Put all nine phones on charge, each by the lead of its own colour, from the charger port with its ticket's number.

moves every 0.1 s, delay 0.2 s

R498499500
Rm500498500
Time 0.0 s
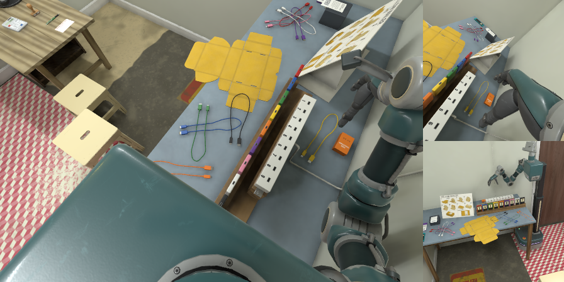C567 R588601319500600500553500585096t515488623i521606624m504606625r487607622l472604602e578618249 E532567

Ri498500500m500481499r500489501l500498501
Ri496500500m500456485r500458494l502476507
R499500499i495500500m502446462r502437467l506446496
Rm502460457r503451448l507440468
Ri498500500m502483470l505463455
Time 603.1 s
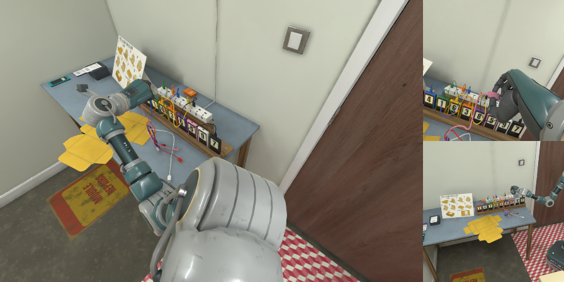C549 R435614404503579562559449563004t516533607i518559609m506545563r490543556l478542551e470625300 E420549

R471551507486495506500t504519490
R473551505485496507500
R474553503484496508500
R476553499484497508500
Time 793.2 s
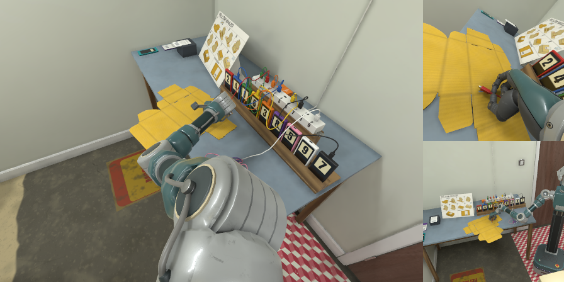C549 R494655423483598513490485598000t517540605i519554607m506545563r490543556l478542551e463606322 E420549

R493500515520529495500t501507496i501493496e476490486
R494502513518526493500t502508496i502492496
R495503511515522492500t502510495i502491495
R497504509512519492500t502511494i502490494
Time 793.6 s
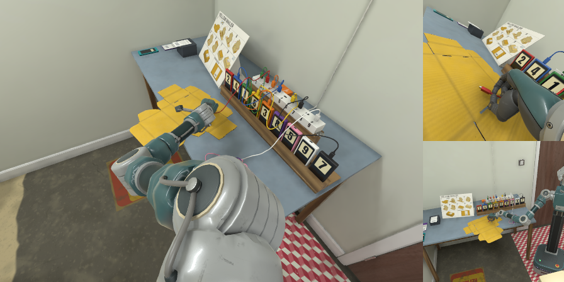C549 R491654431499590543529459586000t517540605i519554607m506545563r490543556l478542551e452602315 E420549

R498506507509514494500
R499509504505509496500t500507496i499493496
R500509501502505497500t501504498i501495498
Ri501496498m500500501r499500501
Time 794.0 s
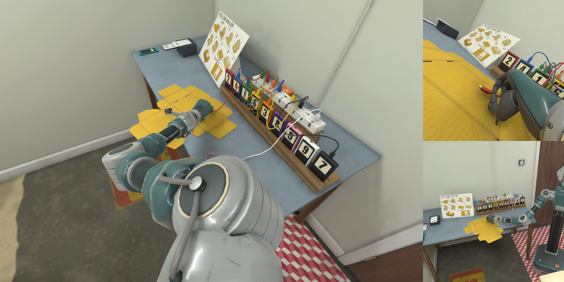C549 R491656436519582555543443570000t517540606i519553607m506545563r490543556l478542551e452598318 E420549

R500510501500500500500i501495498m500500502l501500501
Rt501505497i501493497m500499502r500499502
Rl501499502
Rt501506497i501492497m500500501
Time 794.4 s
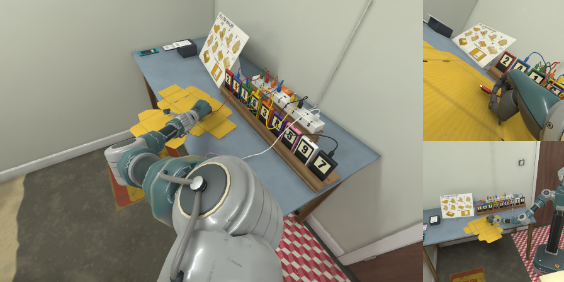C549 R491656437522581554545442568000t517541606i519554607m506545564r490543557l478542551e452597321 E420549

R500509500m500500501r500500501
Ri502492496
R500505501t502507496i502491496
R500501501t502507495i502490495
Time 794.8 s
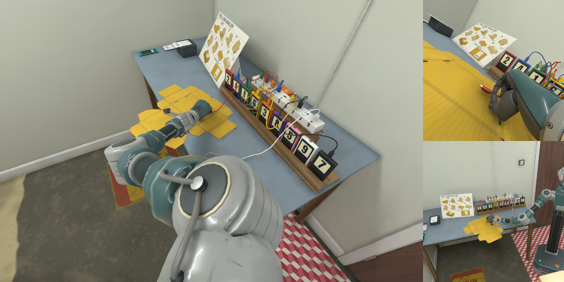C549 R490656437522581554545443569000t517541606i519554608m506544565r490542558l479541553e452597321 E420549

R500498501t501505496i500492496m500500501r500500501l500500501
R500495499t500499498i498499498m500499505r500498503l500500503
R500495498t500494501i497506500m500500506r500498504l500499503
R501495498t500499500i499503500m500500506r500498504
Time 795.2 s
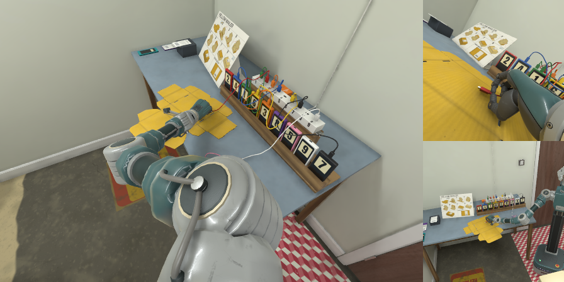C549 R490656436522581554545443569000t518540606i521554608m506544566r490542559l478541554e451597319 E420549

R501491496500499501500t500494501i498507500m500500504r500499503l500500502
R501483494498499502500t500494500i499506500m500500503r500500502l500500502
R502479494492499507500i499505500r500500502
R504481496486498513500l500500501
